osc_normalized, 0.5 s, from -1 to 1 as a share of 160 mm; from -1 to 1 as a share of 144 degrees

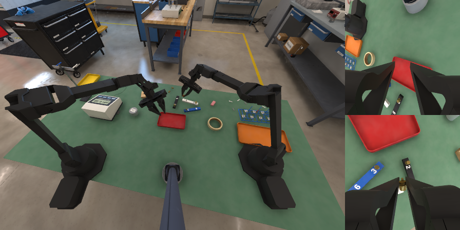R 460 -75 956, -8 36 -93, 51 82 27, 10. L 274 55 1015, -30 -48 -82, -7 87 -48, 27. Head 0 55. Camera -88 0 1508, 57 0 -82, 0 -100 0

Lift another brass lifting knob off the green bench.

[-0.437, 0.167, 0.264, 0.132, -0.123, 0.334, 0.99, 0.284, -0.183, 0.100, -0.072, 0.082, 0.007, 0.19, 0.000, 0.000]
